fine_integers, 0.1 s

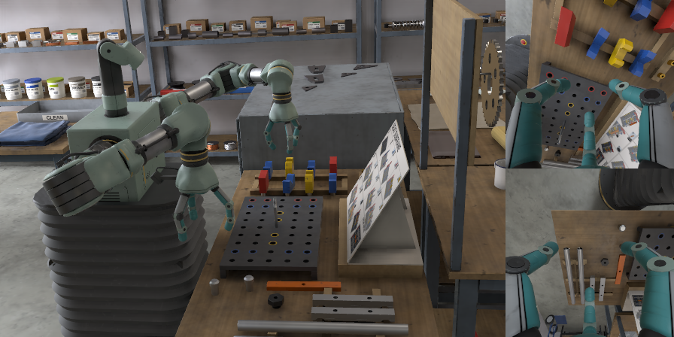R 328 -360 261, 0 0 -100, 50 87 0, 104, tips 0 -60 146, 52 30 147, -52 30 147. L 451 342 204, 2 0 -100, 62 78 1, 67, tips 0 41 147, 36 -20 147, -36 -21 147. Base. Camera 659 -1591 867, -15 92 -35, 99 14 -7
32795,-35977,26064,-8066,-30343,-34,10357,0,-5981,14642,5177,2991,14671,-5174,2990,14672,45112,34203,20393,10239,29458,78,6670,0,4148,14687,3583,-2026,14671,-3567,-2103,14680,0,0,0

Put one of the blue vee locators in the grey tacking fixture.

32786,-35993,26058,-8066,-30344,-45,10379,0,-5988,14638,5202,3016,14669,-5203,3015,14669,45463,35710,20058,3290,31168,130,6672,0,4204,14678,3588,-2040,14664,-3561,-2091,14687,-1,1,-2
